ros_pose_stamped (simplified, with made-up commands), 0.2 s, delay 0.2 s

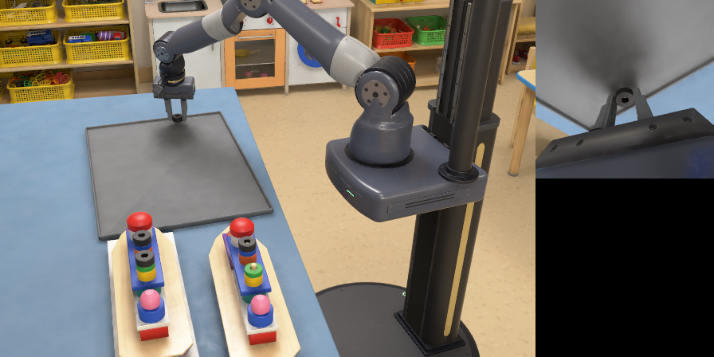R 440 -503 34, -7 -16 -99, 92 -40 0, 31. Base. Camera 794 1232 865, -29 -81 -51, -94 34 0
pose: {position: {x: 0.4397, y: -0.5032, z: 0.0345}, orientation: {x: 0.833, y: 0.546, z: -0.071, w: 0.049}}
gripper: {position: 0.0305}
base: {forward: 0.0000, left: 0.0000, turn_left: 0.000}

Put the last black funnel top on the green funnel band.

pose: {position: {x: 0.4457, y: -0.4161, z: 0.0765}, orientation: {x: 0.833, y: 0.546, z: -0.071, w: 0.049}}
gripper: {position: 0.0199}
base: {forward: -0.0001, left: 0.0001, turn_left: 0.000}
